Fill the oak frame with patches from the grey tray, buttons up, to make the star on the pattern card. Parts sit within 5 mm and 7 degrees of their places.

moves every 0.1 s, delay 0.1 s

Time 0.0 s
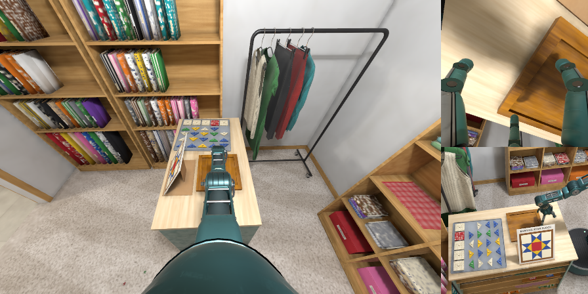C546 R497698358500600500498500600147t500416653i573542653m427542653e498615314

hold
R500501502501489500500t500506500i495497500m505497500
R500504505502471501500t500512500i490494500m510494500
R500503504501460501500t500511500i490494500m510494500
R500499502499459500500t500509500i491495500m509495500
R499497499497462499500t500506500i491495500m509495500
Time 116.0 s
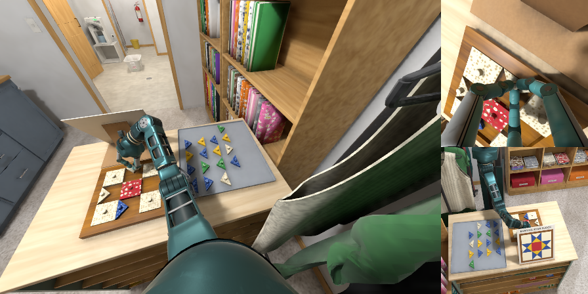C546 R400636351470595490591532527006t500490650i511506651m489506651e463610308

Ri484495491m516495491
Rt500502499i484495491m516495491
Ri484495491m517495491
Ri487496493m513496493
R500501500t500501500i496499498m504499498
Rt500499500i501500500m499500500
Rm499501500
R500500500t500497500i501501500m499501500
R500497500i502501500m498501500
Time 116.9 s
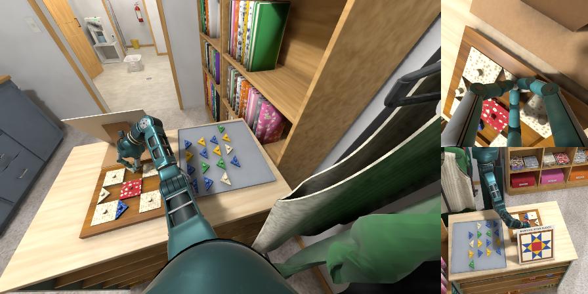C546 R400636351470595490591532527009t500489650i512507652m488507652e464611308

R500493500500500499500t500495501i504502500m497502500
R503488500501501498500
R508485500501503498500t500496501m497502500
R520485500501508497500t500496501i502501500
R534486503500514496500
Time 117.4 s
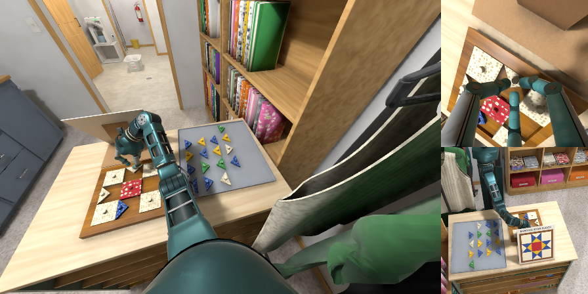C546 R403631351472596492593529524019t500483651i516509652m484509652e463610308

R547491507500520495500t500498501i501501501m499501501
R556496513500524495500t500499501
R559499519500526494500t500499501
R558500525499526494500
R555500530499526494500
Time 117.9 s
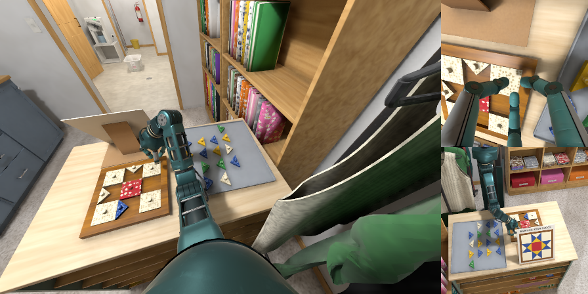C546 R430628358479598502597521485023t500480653i517510653m483510653e474618307

R553501534498526494500
R551500537498526494500
R550500539498526494500
R549500540497527494500
R548500541497526495500
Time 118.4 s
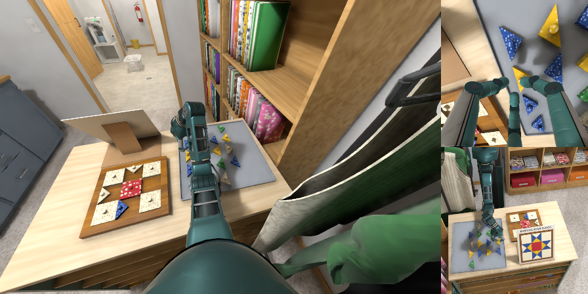C546 R459628377491600505579510440023t500480653i517510653m483510653e486615313

R548503542498526496500
R548507540498526496500
R545512535498524497500
R540514529499520498500
R529513520499514498500
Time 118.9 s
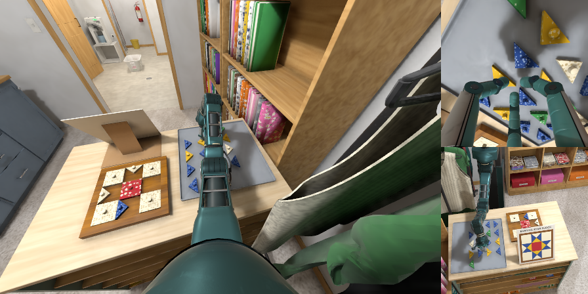C546 R484632397499600500544501410023t500480653i517510653m483510653e495603321

R517510512500509499500
R508506505
hold
hold
hold
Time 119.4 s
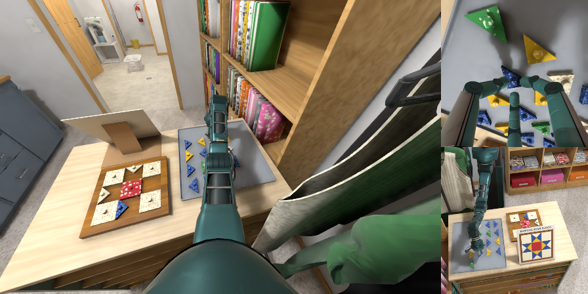C546 R491635402500600500533500406023t500480653i517510653m483510653e498599323

hold
R499500500
R498500500
hold
hold
hold
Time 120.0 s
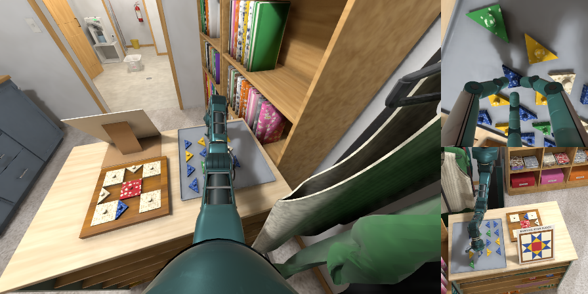C546 R491635402500600500534500406023t500480653i517510653m483510653e498599322

R500507501t500506500i495497500m505497500
R500513501
R500511500t500506500i495497500m505497500
Rt500501499i498499499m502499499
Rt500505498i494496497m506496497
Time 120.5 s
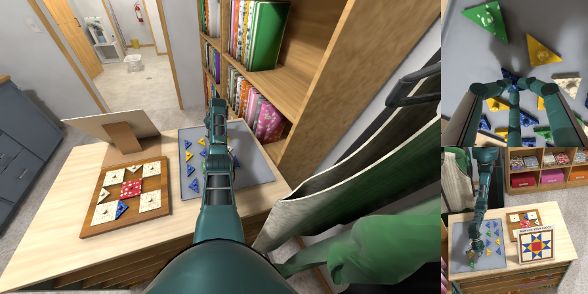C546 R490639402500600500534500406013t500486653i513508653m487508653e498600322

Rt500509495i489493493m511493493
R500497500t500512494i485491491m515491491
R500491500
R498483498500499500500
R494479494500498500500
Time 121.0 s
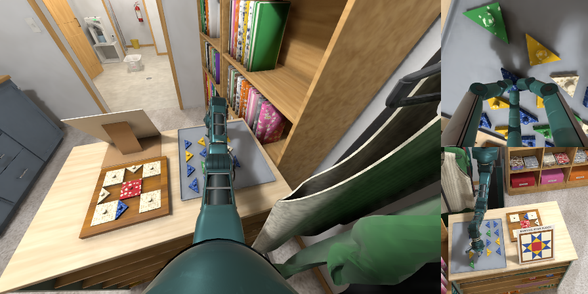C546 R490637402500600500534500406009t500487652i511507652m489506652e498600322

R486479486500493500500m513492492
R476482477500488500500
R466489468499484500500
R458495462499481500500
R455499460499479500500
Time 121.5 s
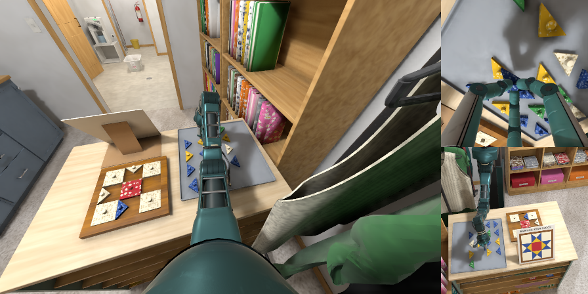C546 R478628390500600500551500414009t500488652i511507652m489506652e493604320

R453501459499478500500
R452501460499478500500
R452500461499478500500
R451500461499478500500
R450501462499478500500
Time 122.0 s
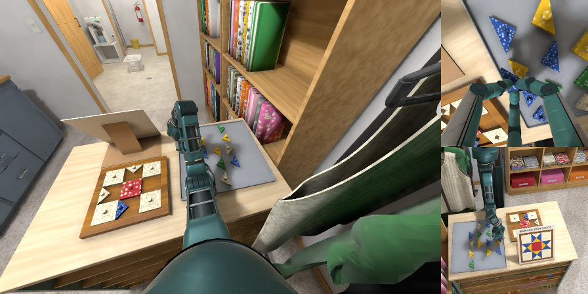C546 R453628369500600501581500441009t500488652i511507652m489506652e482614312

R449501463499478500500
R449500464499478500500
R449500465499478500500
R449500466499478501500
R448500467499479501500
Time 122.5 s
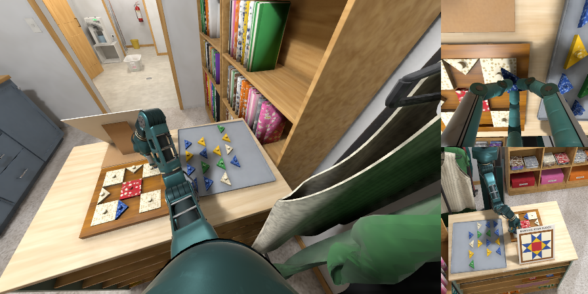C546 R426628350501600500598499478009t500488652i511507652m489506652e467616305

R448500467500479500500
R447500468500479500500
R447502470500479501500
R452504473500481501500
R459504477500483501500
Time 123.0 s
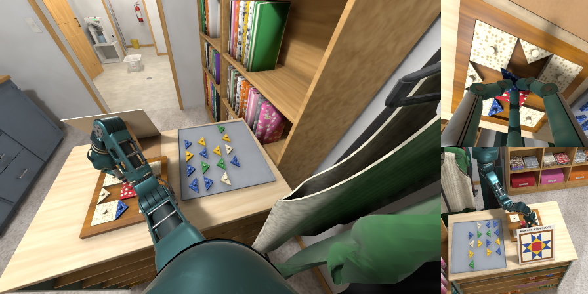C546 R398629333501600500598499518009t500488652i511507652m489506652e451612298

R471503485500488501500
R483503491499493501500
R492501496
R498500499500499500500
hold
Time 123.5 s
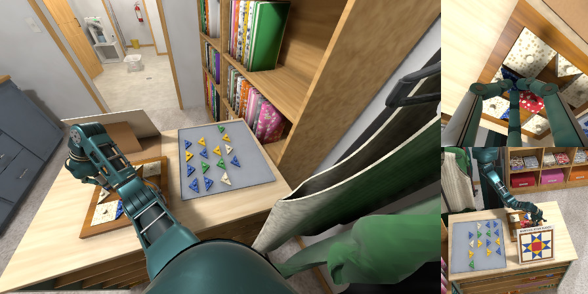C546 R386630327500600500594500533009t500488652i511507652m489506652e444608295

hold
hold
hold
R501500500
hold
R501500500
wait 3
R500506500
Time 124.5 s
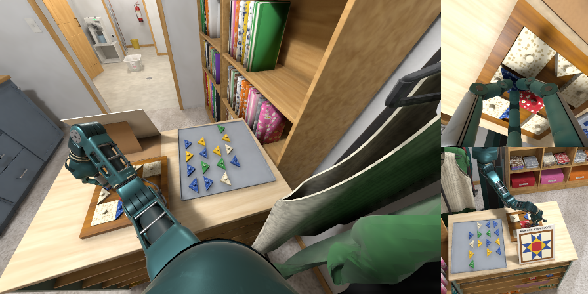C546 R387630327500600500594500533009t500488652i511507652m489506652e444608295

R500511500
R500511500
R499508500
R499507499
R499507499
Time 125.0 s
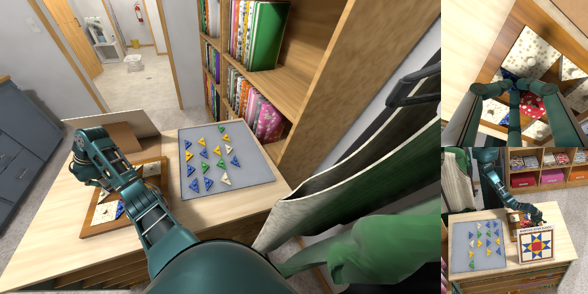C546 R387635327500600500594500533009t500488652i511507652m489506652e445610294

R499506500
R500504500
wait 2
R500501500t500508496i490493494m510494494
Rt500503499i496498498m503498498
Rt500499500i501500500m499500500
R500500500t500498500i501501500m499501500
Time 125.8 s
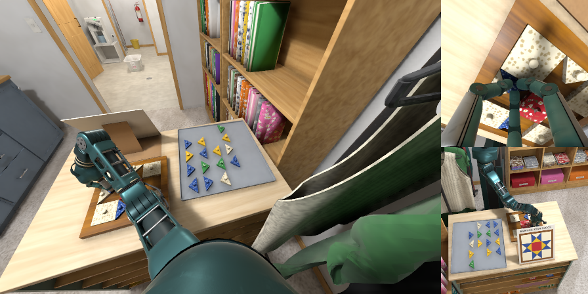C546 R386637327500600500594500533011t500487652i512507652m488507652e445611293

R500497500t500498500i502501500m499501500
R500493500t500498500i502501500m498501500
R502487502t500497500i503502500m497502500
R507483504t500497500
R517483509500502500500t500497500m497502500
R526485514500503500500t500497500i502501500
